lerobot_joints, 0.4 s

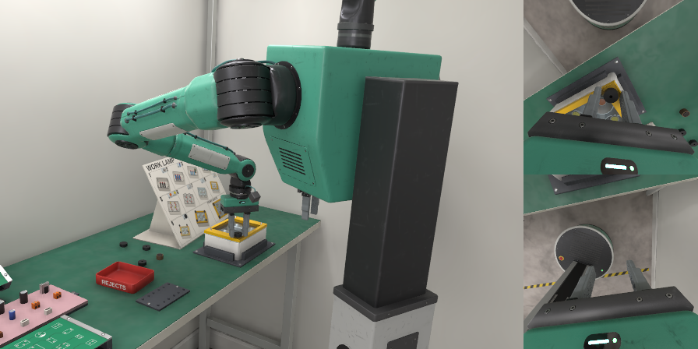R joints 66 45 -99 135 -120 85 63, 345 -150 180, 0 0 -100, 50 -87 0, 56. L joints 74 20 -110 100 69 -68 -103, 474 23 95, 0 -1 -100, 18 98 -1, 33. Torso joints 799. Base. Camera -736 696 635, 83 -51 -24, -51 -86 6
{"right_j1.pos": 66.0, "right_j2.pos": 44.7, "right_j3.pos": -98.6, "right_j4.pos": 134.7, "right_j5.pos": -120.3, "right_j6.pos": 84.7, "right_j7.pos": 62.8, "right_grip.pos": 51, "left_j1.pos": 73.7, "left_j2.pos": 19.6, "left_j3.pos": -109.8, "left_j4.pos": 100.3, "left_j5.pos": 69.1, "left_j6.pos": -68.3, "left_j7.pos": -103.1, "left_grip.pos": 30, "t1.pos": 798.7, "forward.pos": 0.0, "left.pos": 0.0, "turn_left.pos": 0.0}

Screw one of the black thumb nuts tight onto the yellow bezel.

{"right_j1.pos": 66.0, "right_j2.pos": 44.7, "right_j3.pos": -98.6, "right_j4.pos": 134.7, "right_j5.pos": -120.3, "right_j6.pos": 84.7, "right_j7.pos": 62.8, "right_grip.pos": 51, "left_j1.pos": 68.9, "left_j2.pos": 21.0, "left_j3.pos": -103.8, "left_j4.pos": 100.2, "left_j5.pos": 66.0, "left_j6.pos": -72.8, "left_j7.pos": -56.2, "left_grip.pos": 31, "t1.pos": 798.7, "forward.pos": 0.1, "left.pos": 0.0, "turn_left.pos": 0.0}
